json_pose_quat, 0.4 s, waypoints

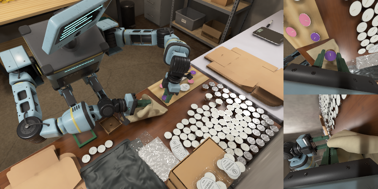R 569 176 106, 29 92 -25, -8 -24 -97, 3. L 595 275 99, -6 -20 -98, 85 -52 5, 36. Base. Camera 988 -159 789, -53 38 -76, 60 80 -2
{"right": {"position": [0.569, 0.176, 0.106], "rotation": [0.605, -0.781, 0.122, -0.093], "gripper": 0.003}, "left": {"position": [0.595, 0.275, 0.099], "rotation": [0.071, 0.868, 0.486, -0.075], "gripper": 0.036}, "base": [0.000, 0.000, 0.000]}

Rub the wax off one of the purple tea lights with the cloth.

{"right": {"rotation": [0.604, -0.782, 0.122, -0.094], "gripper": 0.004}, "left": {"position": [0.589, 0.238, 0.100], "rotation": [0.073, 0.884, 0.456, -0.076], "gripper": 0.031}}
